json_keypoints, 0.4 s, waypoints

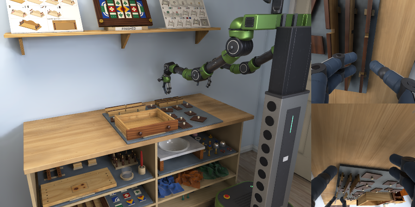R 759 -51 134, -19 46 -87, -93 -37 1, 84, tips 0 -51 145, 12 50 147, -12 50 147. L 780 317 113, -9 0 -100, 100 -1 -9, 20, tips 0 19 145, 12 -18 147, -12 -18 147. Base. Camera -1036 1359 723, 84 -43 -32, -46 -89 -1
{"right": {"points": [781.8, -106.4, 238.0, 807.0, -31.8, 133.7, 710.7, -70.3, 134.4], "thumb": [0.0, -51.0, 145.5], "index": [11.5, 49.9, 147.0], "middle": [-11.5, 49.9, 147.0]}, "left": {"points": [790.7, 316.4, 232.6, 800.4, 316.3, 111.3, 760.3, 316.9, 114.8], "thumb": [0.0, 19.2, 145.5], "index": [11.5, -18.2, 146.6], "middle": [-11.5, -18.3, 146.7]}, "base": [0.0, 0.0, 0.000]}

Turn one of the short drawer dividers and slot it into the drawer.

{"right": {"points": [781.8, -106.5, 237.8, 807.2, -31.8, 133.5, 710.6, -70.4, 134.3], "thumb": [0.0, -51.6, 145.9], "index": [11.5, 50.2, 147.0], "middle": [-11.5, 50.2, 147.0]}, "left": {"points": [791.1, 316.9, 177.2, 795.1, 316.9, 56.4, 766.2, 317.3, 58.9], "thumb": [0.0, 12.7, 145.5], "index": [11.5, -11.8, 146.7], "middle": [-11.5, -11.9, 146.8]}, "base": [0.0, 0.1, 0.000]}
